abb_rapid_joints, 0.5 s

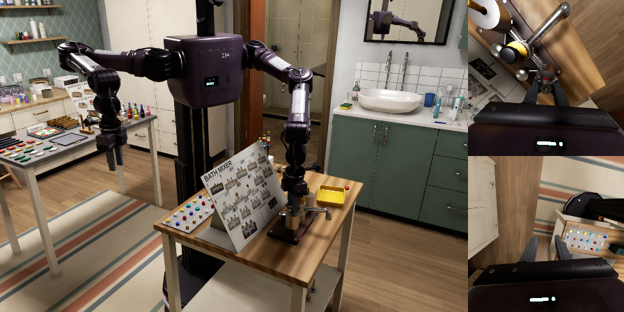R joints 78 125 -85 133 -81 2 58, 205 -470 310, 0 0 -100, -64 77 0, 36. L joints 77 4 -110 53 -66 2 31, 550 37 129, 0 0 -100, 94 -34 0, 28. Torso joints 922. Base. Camera 1337 -781 814, -75 53 -40, 58 81 -1
T_ROB_R: MoveAbsJ [77.6,125.1,-85.0,132.5,-81.2,1.6,58.3], vmax, fine, tool0;
T_ROB_R: g_MoveTo 35.5;
T_ROB_L: MoveAbsJ [77.4,3.8,-109.9,52.6,-65.6,1.9,31.5], vmax, fine, tool0;
T_ROB_L: g_MoveTo 28.4;
Set_torso [921.7];
Set_base [0.0,0.0,0.0];

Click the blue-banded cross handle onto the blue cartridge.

T_ROB_R: MoveAbsJ [77.6,125.1,-85.0,132.5,-81.1,1.5,58.2], vmax, fine, tool0;
T_ROB_L: MoveAbsJ [78.4,4.4,-109.3,54.0,-66.6,1.8,32.0], vmax, fine, tool0;
T_ROB_L: g_MoveTo 41.4;
